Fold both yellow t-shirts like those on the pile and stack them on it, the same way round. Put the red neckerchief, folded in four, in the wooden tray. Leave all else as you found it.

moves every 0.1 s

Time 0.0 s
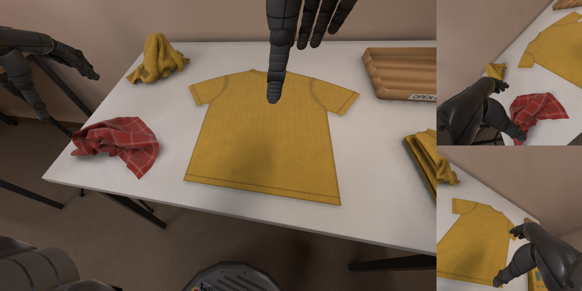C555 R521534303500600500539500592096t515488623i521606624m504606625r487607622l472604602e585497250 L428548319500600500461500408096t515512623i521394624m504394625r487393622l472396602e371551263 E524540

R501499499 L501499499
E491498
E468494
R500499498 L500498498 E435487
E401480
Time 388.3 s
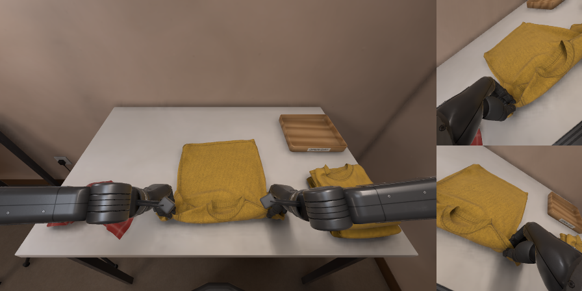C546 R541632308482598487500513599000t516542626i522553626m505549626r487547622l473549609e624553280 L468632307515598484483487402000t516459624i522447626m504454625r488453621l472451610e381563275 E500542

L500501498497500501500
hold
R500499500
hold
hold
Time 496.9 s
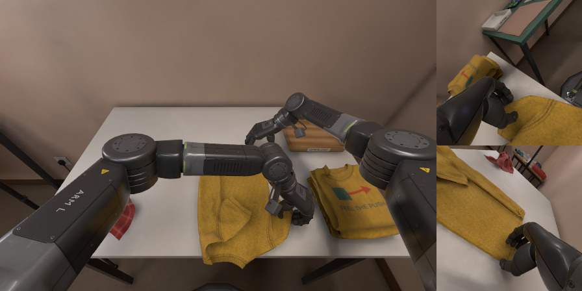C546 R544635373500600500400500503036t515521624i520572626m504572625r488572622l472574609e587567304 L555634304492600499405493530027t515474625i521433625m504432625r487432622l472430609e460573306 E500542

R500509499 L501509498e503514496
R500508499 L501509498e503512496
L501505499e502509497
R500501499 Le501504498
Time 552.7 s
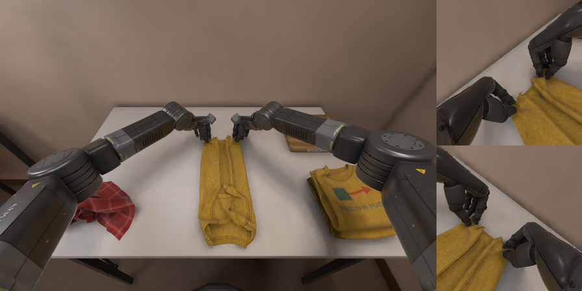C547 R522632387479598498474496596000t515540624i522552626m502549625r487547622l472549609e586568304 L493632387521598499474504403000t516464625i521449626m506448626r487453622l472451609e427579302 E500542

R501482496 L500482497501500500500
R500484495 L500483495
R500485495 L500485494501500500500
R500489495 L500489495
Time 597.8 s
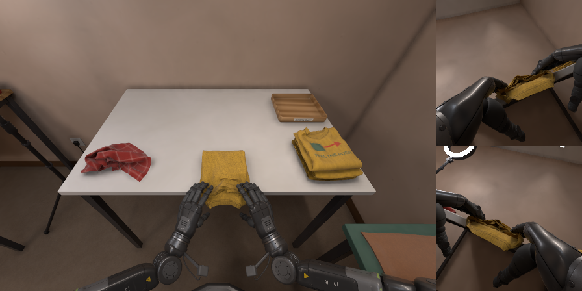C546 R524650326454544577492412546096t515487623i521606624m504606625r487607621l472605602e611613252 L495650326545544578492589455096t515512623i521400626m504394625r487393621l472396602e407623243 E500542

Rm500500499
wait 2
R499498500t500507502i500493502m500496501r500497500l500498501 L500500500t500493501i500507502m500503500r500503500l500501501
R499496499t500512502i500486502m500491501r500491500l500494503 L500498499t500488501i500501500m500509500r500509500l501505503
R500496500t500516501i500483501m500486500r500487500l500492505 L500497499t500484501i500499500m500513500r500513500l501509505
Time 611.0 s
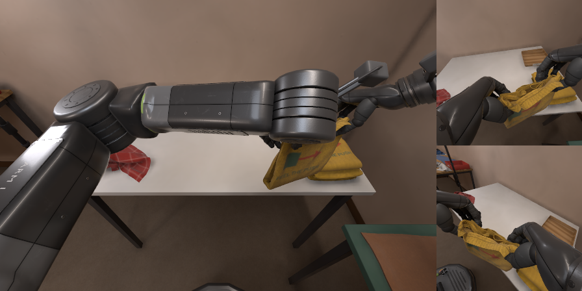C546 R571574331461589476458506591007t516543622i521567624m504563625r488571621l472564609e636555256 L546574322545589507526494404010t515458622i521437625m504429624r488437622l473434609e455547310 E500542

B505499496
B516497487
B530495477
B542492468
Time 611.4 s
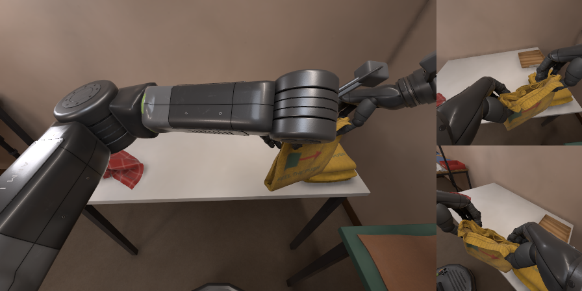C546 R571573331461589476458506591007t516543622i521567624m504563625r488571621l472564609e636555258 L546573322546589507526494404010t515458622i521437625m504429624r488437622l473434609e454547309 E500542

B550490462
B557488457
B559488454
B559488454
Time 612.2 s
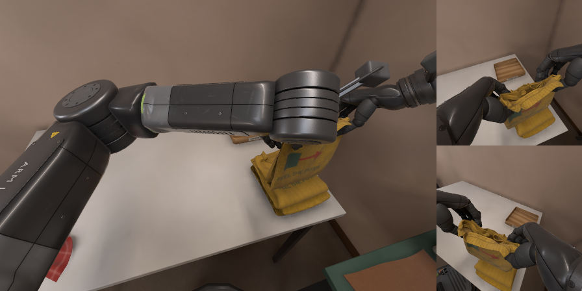C547 R571574330461589475458507591007t516543622i521567624m504563625r488571621l472564609e636554255 L546574321545589506526493404010t515458622i521437625m504429624r488437622l473434609e455547309 E500542

B516497487
hold
hold
hold
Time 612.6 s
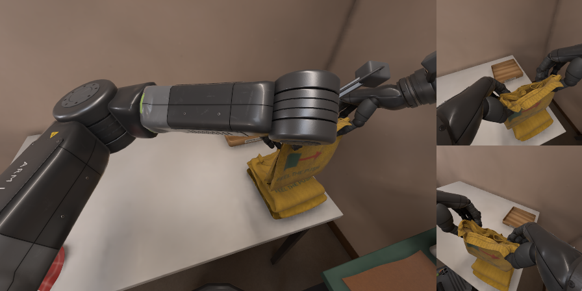C546 R571573330461589476458506591007t516543622i521567624m504563625r488571621l472564609e636555256 L546573321546589507526494404010t515458622i521437625m504429624r488437622l473434609e455547310 E500542

hold
hold
hold
hold
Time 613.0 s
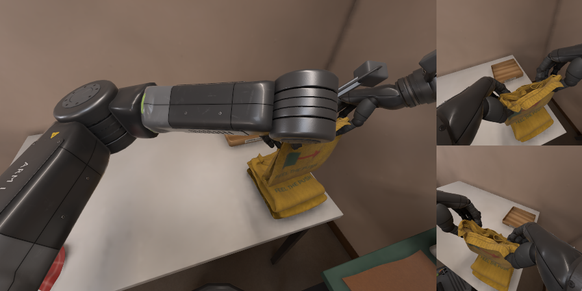C546 R571574331461589475458507591007t516543622i521567624m504563625r488571621l472564609e636555256 L546574322545589507527494404010t515458622i521437625m504429624r488437622l473434609e455547310 E500542

hold
hold
L499499499
hold
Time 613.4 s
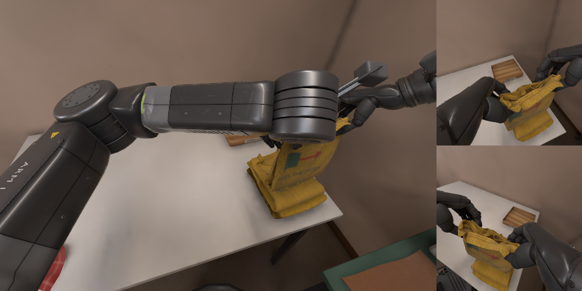C546 R571574331461589476458506591007t516543622i521567624m504563625r488571621l472564609e636555256 L546574322545589507527494404010t515458622i521437625m504429624r488437622l473434609e455547310 E500542

hold
hold
hold
hold
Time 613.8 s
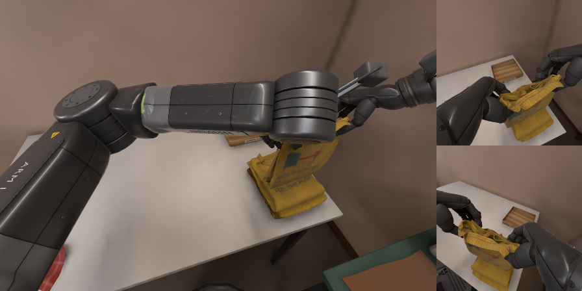C546 R571574331461589476458506591007t516543622i521567624m504563625r488571621l472564609e636555256 L546574322545589507526494404010t515458622i521437625m504429624r488437622l473434609e455547310 E500542

R499499499
hold
hold
hold
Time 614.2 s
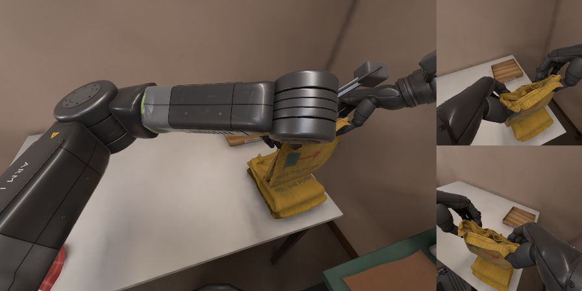C546 R571574331461589476458506591007t516543622i521567624m504563625r488571621l472564609e636555256 L546574322545589507526494404010t515458622i521437625m504429624r488437622l473434609e455547310 E500542

hold
hold
hold
hold
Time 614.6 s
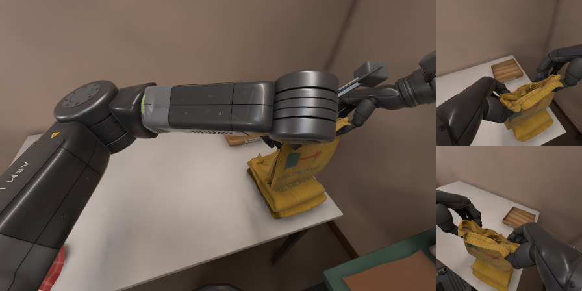C546 R571574331461589476458506591007t516543622i521567624m504563625r488571621l472564609e636555256 L546574322545589507526494404010t515458622i521437625m504429624r488437622l473434609e455547310 E500542

R500499498 L500499498e501497500
R501500497 L501500497e502492499
R503501495 L503501495e503491499
R505502493 L505502493e507490498
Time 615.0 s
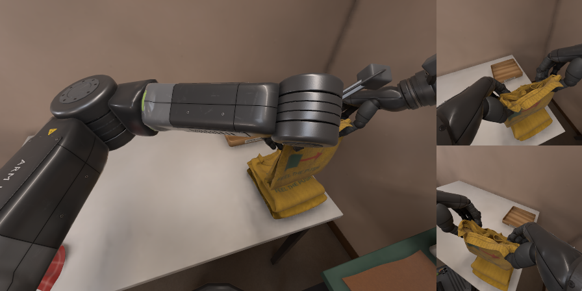C546 R572574330461589476458506591007t516543622i521567624m504563625r488571621l472564609e636555255 L547575320545589507526494404010t515458622i521437625m504429624r488437622l473434609e455544310 E500542

R506504491 L506504491e509492498
R507503491 L507503490e508491498
R507504491 L507504490e511490497
R508503491 L507504491e511491497
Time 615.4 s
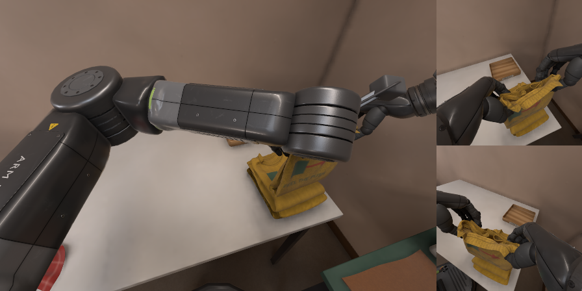C546 R575576327461589476458506591007t516543622i521567624m504563625r488571621l472564609e638554250 L550577317545589507527494404010t515458622i521437625m504429624r488437622l473434609e458541309 E500542

R507504491 L507504491500499500500e511492497
R507504491500499500500 L507504490e511493497
R507504491 L508504490e513492496
R508504491 L507504491e511490496
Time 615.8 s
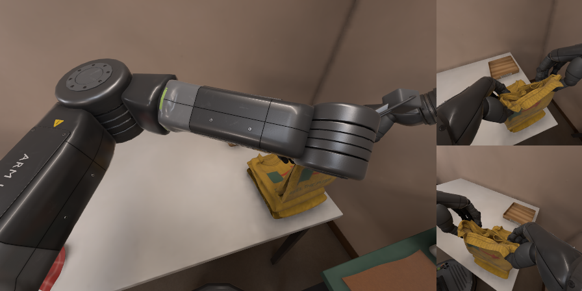C546 R579579323461589475457506590007t516543622i521567624m504563625r488571621l472564609e639554246 L554579314545589507527494404010t515458622i521437625m504429624r488437622l473434609e462538308 E500542

R507503492 L507503491e510490496
R505503492 L505503492e509491496
R503501494 L504502494e509492496
R502501496 L502501496e507491496
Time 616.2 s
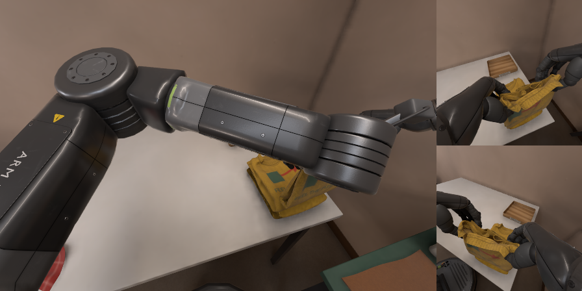C546 R581580321461589475457506590007t516543622i521567624m504563625r488571621l472564609e640553242 L556580311545589507527494404010t515458622i521437625m504429624r488437622l473434609e466534306 E500542

R501500498
R500499499
hold
hold
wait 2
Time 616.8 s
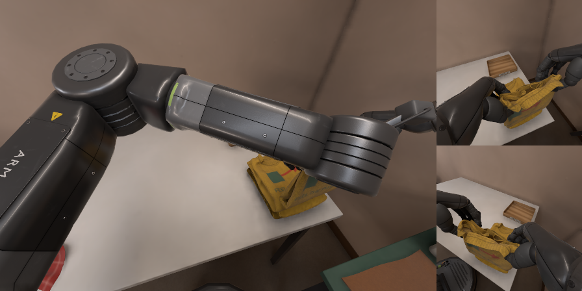C546 R581580321461589475457506590007t516543622i521567624m504563625r488571621l472564609e640553241 L556581311545589507527494404010t515458622i521437625m504429624r488437622l473434609e466533306 E500542

R499501499 L499501499
R499503499 L499504499
R499507499501500500500 L499507499
R499509500 L499509499501500500500
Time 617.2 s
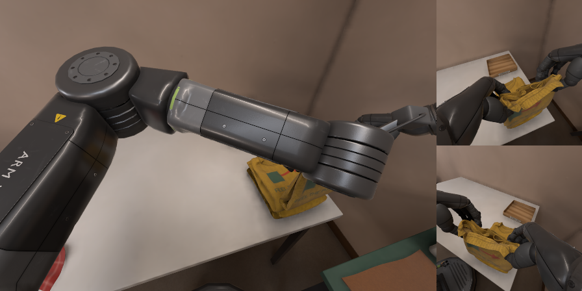C546 R581583321461589476457506590007t516543622i521567624m504563625r488571621l472564609e640554240 L556583311545589507527494404010t515458622i521437625m504429624r488437622l473434609e466534306 E500542

R499511499501500500500 L499511499
R499511499501500500500 L499512499501500500500
R499510500 L499510500501500500500
R498509502 L498508502
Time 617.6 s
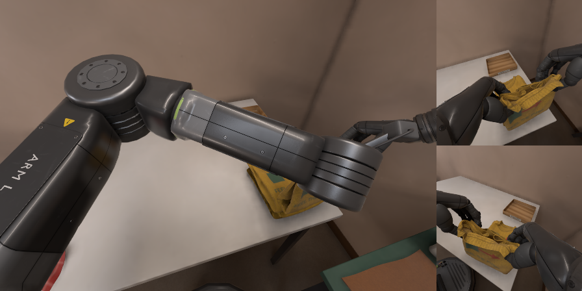C546 R581587321461589477457505590007t516543622i521567624m504563625r488571621l472564609e640554239 L556587311545589508527495404010t515458622i521437625m504429624r488437622l473434609e467536307 E500542

R496507507 L496507507e499510502
R494505511 L494506511e495516504
R493505513 L493506513e494516504
R494505512 L494505513499500500500
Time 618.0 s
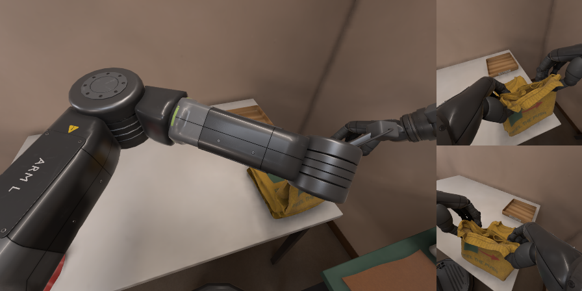C546 R580590324461589477457505590007t516543622i521567624m504563625r488571621l472564609e639555243 L555590315545589508527495404010t515458622i521437625m504429624r488437622l473434609e464541308 E500542

R494505511499500499500 L495505511498500499500
R495505511498500499500 L494505511498500499500
R494505511497500499500 L494505511498500499500
R495504511497500499500 L494505511498500499500
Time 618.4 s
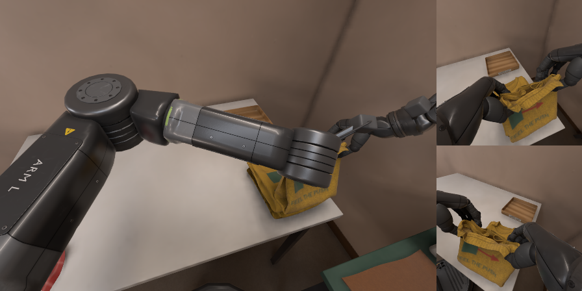C546 R578593330462589474457508590007t516543622i521567624m504563625r488571621l472564609e638557249 L553593320546589506527492404010t515458622i521437625m504429624r488437622l473434609e461544309 E500542

R495504510498500499500 L495504510498500499500
R495503509498500499500 L495503508498500499500
R496502506 L496502505
R497501504 L497501504499500499500
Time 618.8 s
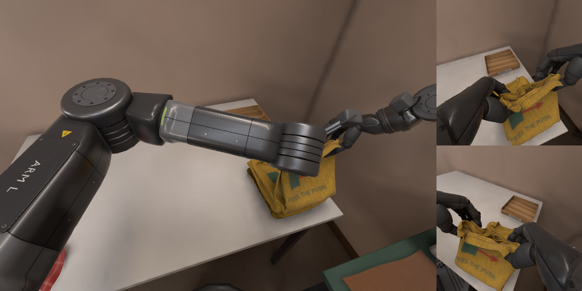C546 R577594333463588471457511590007t516543622i521567624m504563625r488571621l472564609e636559254 L552594323547588503527489404010t515458622i521437625m504429624r488437622l473434609e458546309 E500542

hold
hold
hold
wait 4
R498499501499500499500 L498500501499500500500
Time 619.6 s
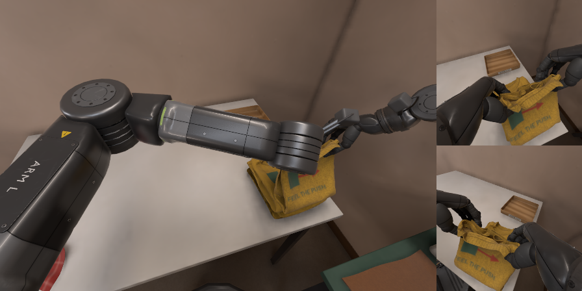C546 R576595333463588471457511590007t516543622i521567624m504563625r488571621l472564609e636559255 L551595324547588503527489404010t515458622i521437625m504429624r488437622l473434609e457546310 E500542

R498500503498500499500 L498501503
R496502506497500499500 L496503506498500499500
R496504507497500499500 L496504508497500498500
R494506509497500498500 L495505509496500498500
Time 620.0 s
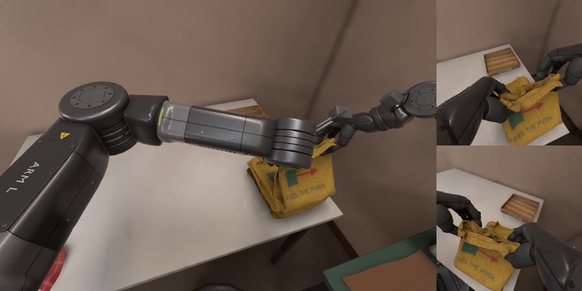C546 R576596336464588468457515589007t516543622i521567624m504563625r488571621l472564609e634560259 L551596326548588500527486405010t515458622i521437625m504429624r488437622l473434609e455548310 E500542

R495506511496500498500 L494506510496500498500
R494507511495500498500 L494507511495500498500e492505501
R495507511496500498500 L494507511495500498500
R495508510495500498500 L494507511495500498500
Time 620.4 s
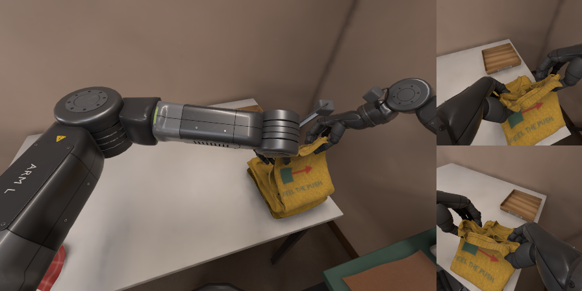C546 R574599340466586463458521588007t516543622i521567624m504563625r488571621l472564609e631561266 L549599331550586495526479406010t515458622i521437625m504429624r488437622l473434609e452550310 E500542

R495507510495500498500 L495508510495500498500
R494508510494500497500 L495509510494500498500
R495508511494500497500 L495509510493500497500
R495509510493500497500 L494509510493500497500
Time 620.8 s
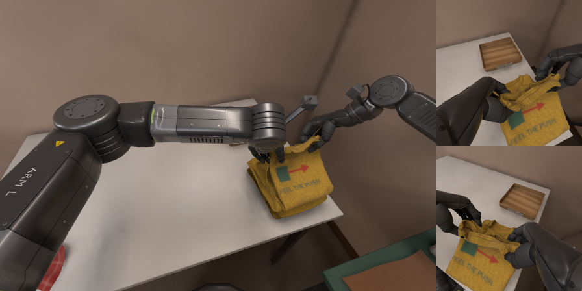C546 R572603344469584456459530586007t516543622i521567624m504563625r488571621l472564609e627563273 L547603335553584487526470408010t515458622i521437625m504429624r488437622l473434609e449554310 E500542

R495510510493500497500e486499519 L495509510493500497500
R495510510493500497500 L495509510493500497500
R495508510493500497500 L495509509493500497500
R495509509492500496500 L494509509492500497500
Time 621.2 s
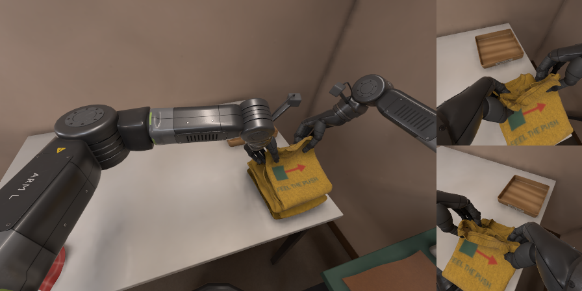C546 R571607349472580447460540582007t516543622i521567624m504563625r488571621l472564609e621563281 L546607339556580479524460412010t515458622i521437625m504429624r488437622l473434609e447559310 E500542

R495509509492500496500 L495509509492500497500
R495509508493500497500 L496508509493499497500
R496507507494500497500 L496507507494500497500
R497504505495500498500 L497505505495500498500
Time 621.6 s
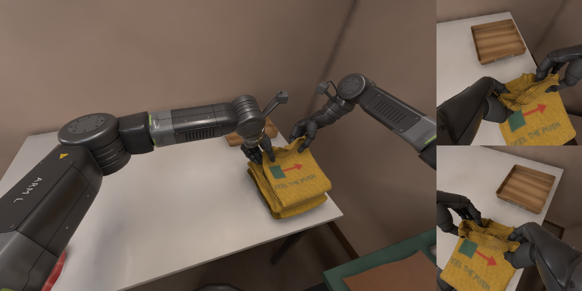C546 R570611352475575439462551577007t516543622i521567624m504563625r488571621l472564609e614564288 L545611342559575471522450417010t515458622i521437625m504429624r488437622l473434609e446563309 E500542

R498502503497500498500 L497503503496500499500
R498501500
hold
R499499499500500500500 L499499499
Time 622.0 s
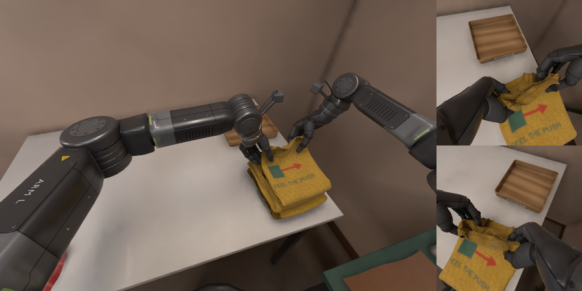C546 R569612353477574436463553576007t516543622i521567624m504563625r488571621l472564609e611564290 L544612343560573468522446419010t515458622i521437625m504429624r488437622l473434609e446564309 E500542

hold
hold
hold
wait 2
R498499499499500500500 L499499499499500499500
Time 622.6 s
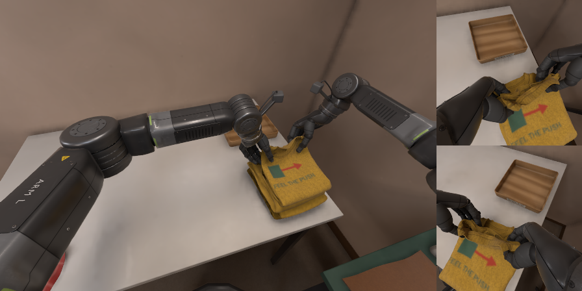C546 R569612353476573436463554576007t516543622i521567624m504563625r488571621l472564609e611564290 L544612343560573468522446419010t515458622i521437625m504429624r488437622l473434609e446564309 E500542

R498500500 L498500499
R497501500498500499500 L497501500498499499500
R498501500497500499500 L497502500497499499500
R497502501496500498500 L497503501496500498500
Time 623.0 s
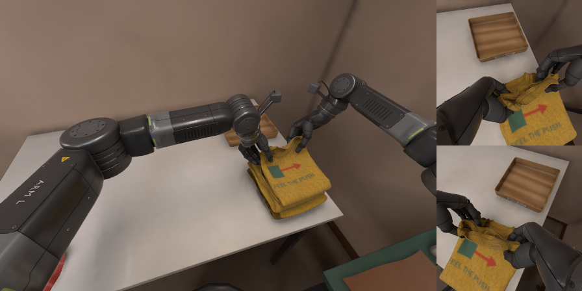C546 R569613353477572435463555574007t516543622i521567624m504563625r488571621l472564609e609564292 L544613343561572467522444420010t515458622i521437625m504429624r488437622l473434609e446565309 E500542

R497502501496499498500 L497503501496500498500
R496502501496499498500 L497502501496499498500
R497502501497499499500 L497501500497499499500
R498502501498500499500 L498501500498500499500
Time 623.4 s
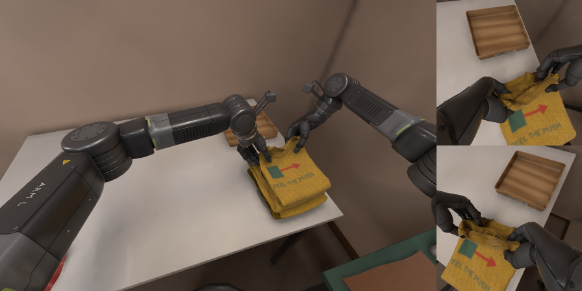C546 R568614354479568430463561571007t516543622i521567624m504563625r488571621l472564609e605564295 L543614344563568463521439424010t515458622i521437625m504429624r488437622l473434609e445567309 E500542

R498501500498500499500
L499500499
hold
hold
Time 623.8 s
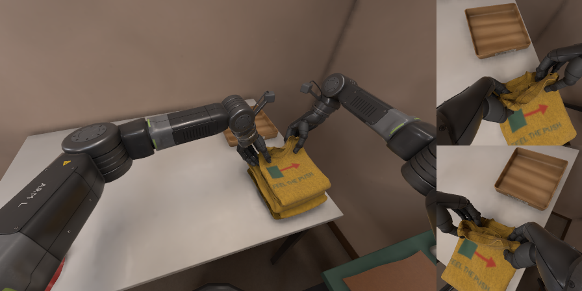C546 R568615354480567429464562569007t516543622i521567624m504563625r488571621l472564609e604564296 L543615344563568462521438424010t515458622i521437625m504429624r488437622l473434609e445567309 E500542

hold
hold
R499498499 L499498500499500500500
Rt500497501i500501500m500501500r500501500l500503500 Lt501502500i501500500m500499500r500498500l500498500
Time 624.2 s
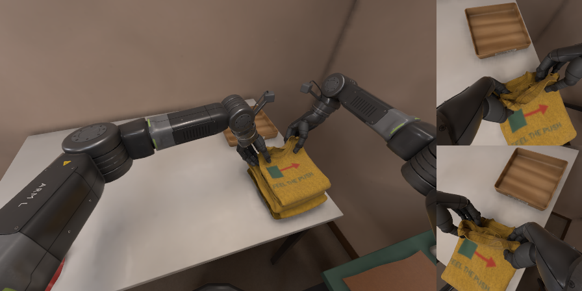C546 R568615354480567429464562569007t516543622i521567624m504563625r488571621l472564609e604564296 L543615344563567462521438424010t515458622i521437625m504429624r488437622l473434609e445567309 E500542

R499497499t499486502i500505501m500508500r500503500l500509500 Lt500514502i500493501m500497501r500492500l499492500
R499497500t499477502i500509501m500513500r500506500l500511500 L498498499t500523502i500488501m500495501r500489500l500488500
Rt499478501m500512500l500511500 Lt500522502i500488501r500489500l500489500
R498498500499500499500i500505500l500508500 L498497500t500514500i500492500
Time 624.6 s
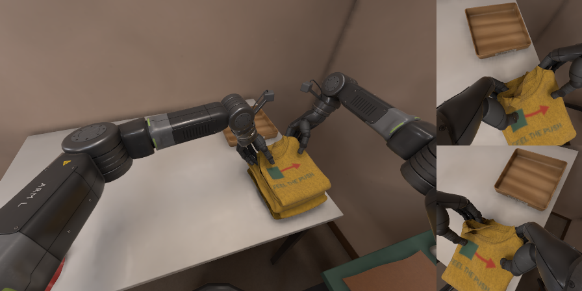C546 R568614355479567429464562569036t515523624i521574625m504574625r488576621l472575610e603564296 L543614344563567462521438425036t515477625i521427626m504425625r488426622l473423609e445567309 E500542

Rt500494500 L499497500499500499500
R498497499
R499497499
L499498500
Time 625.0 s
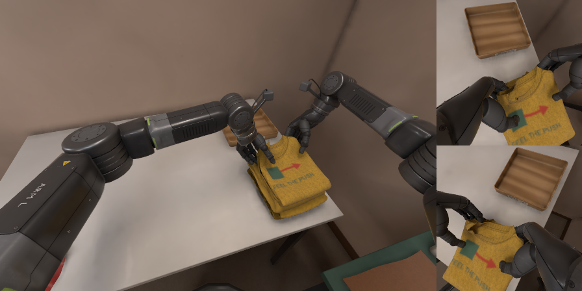C546 R567614355480567428464563569045t515517624i521576625m504576625r487577621l472579610e602564297 L543614345564566461520437425044t515483624i521423626m504424625r488423622l473421609e445567309 E500542

hold
hold
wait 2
R499498501 L498499500
R498498503 L497498502
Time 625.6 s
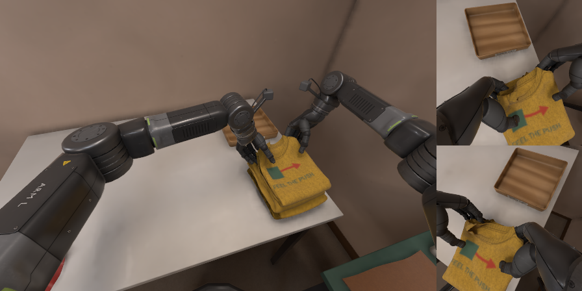C546 R567614355480567428464563569045t515517624i521576625m504576625r487577621l472579610e602564297 L543614345564566461520437425044t515483624i521423626m504424625r488423622l473421609e445567309 E500542

R496498505 L496498505
R495498507501500500500 L496498508501500500500e502495501
R494498509 L495498509
R495498510502500501500 L494498510502500501500
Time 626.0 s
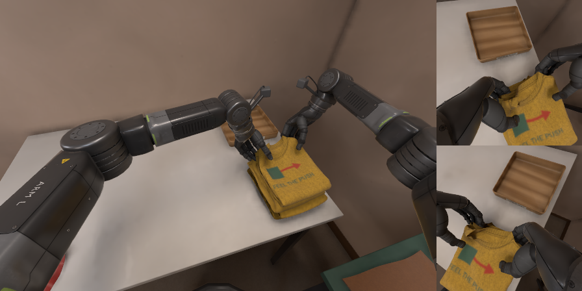C546 R566613359480567429464563569045t515517624i521576625m504576625r487577621l472579610e598563299 L541613349564567461520437425044t515483624i521423626m504424625r488423622l473421609e446566309 E500542

R494498510503500501500 L494498511503500501500
R495498510504500501500 L494498511504500502500
R494498510504500501500 L495498511504500501500
R494498510504500502500 L494499510504500501500
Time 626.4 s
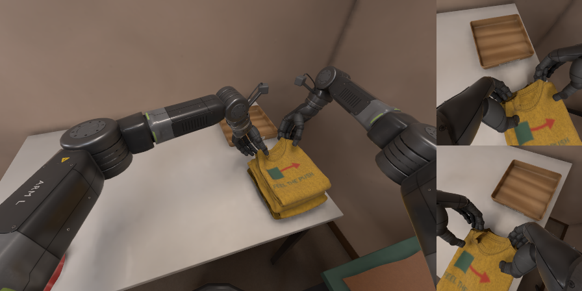C546 R564613364479570432463558572045t515517624i521576625m504576625r487577621l472579610e594563302 L539613354562570465521441422044t515483624i521423626m504424625r488423622l473421609e446565309 E500542

R494498510504500502500 L494499510504500501500
R494498510504500501500 L494499511504499502500
R494498510504500501500 L495498511504500502500
R494498511505500502500 L494498510505500502500
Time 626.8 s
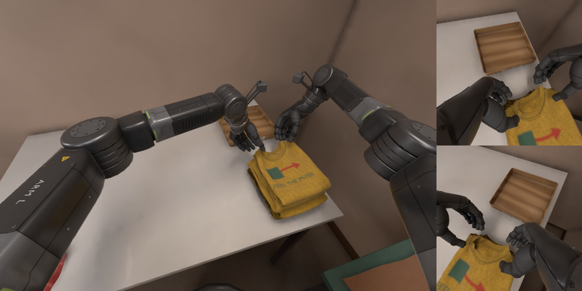C546 R562613368477573436462554575045t515517624i521576625m504576625r487577621l472579610e589562304 L537613358560573469523446419044t515483624i521423626m504424625r488423622l473421609e447564309 E500542

R494498511505500502500 L494498511505500502500
R494498510505500501500 L494498511505500502500
R494498509505500501500 L495497511505500502500
R495498509506500502500 L494497510506500502500
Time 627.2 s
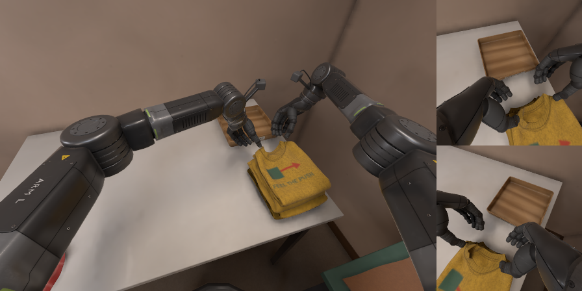C546 R560613374475577441460547579045t515517624i521576625m504576625r487577621l472579610e584561306 L535613363558577474524453415044t515483624i521423626m504424625r488423622l473421609e447563309 E500542

R495498509506500502500 L495497509506500501500
R495497508505500502500 L495498509505500502500
R494494507505500502500 L495495508505499502500
R495491507506500502500 L495492508506500502500
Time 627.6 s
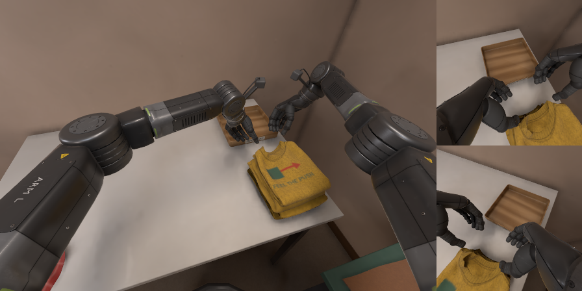C546 R558612378472580447459540582045t515517624i521576625m504576625r487577621l472579610e580561307 L533612368556580480526460412044t515483624i521423626m504424625r488423622l473421609e447562309 E500542

R496490506506500502500 L496491506505500502500
R496490504505500502500 L497491505505500502500
R497492502503500501500 L497492503
R498493501502500501500 L498493502503500500500
